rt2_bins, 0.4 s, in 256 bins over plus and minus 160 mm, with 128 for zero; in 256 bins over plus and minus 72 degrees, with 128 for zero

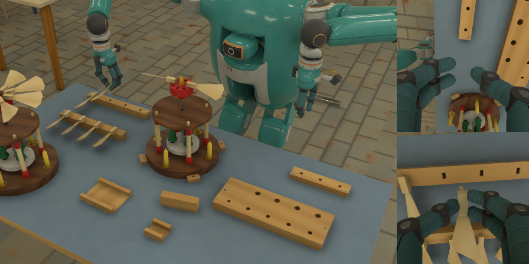R 372 -411 872, -3 7 -100, -5 100 7, 7, tips 0 -12 144, 12 12 145, -12 12 146. L 369 315 1019, -9 -1 -100, 99 10 -9, 18, tips 0 18 145, 12 -17 146, -12 -16 146. Base. Camera 1414 628 1709, -68 -43 -59, -53 85 0

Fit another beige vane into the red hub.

0 143 174 186 129 127 129 255 128 128 128 128 128 128 128 129 128 128 128 128 128 128 128 220 128 128 128 128 128 128 128 128 128 128 128 128
